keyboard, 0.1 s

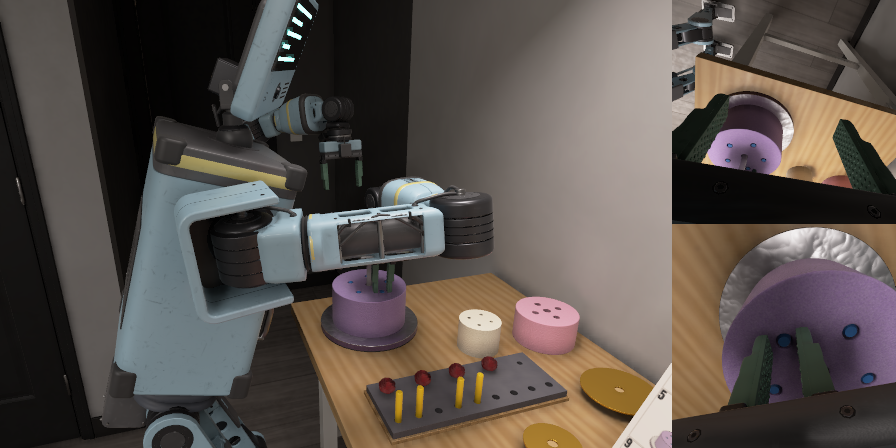R 103 495 977, 0 100 1, -100 0 -9, 22. L 16 323 1287, 6 99 -14, 93 0 36, 90. Base. Camera 1478, 0 33 95, 100 1 0

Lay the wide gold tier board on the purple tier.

R> r11
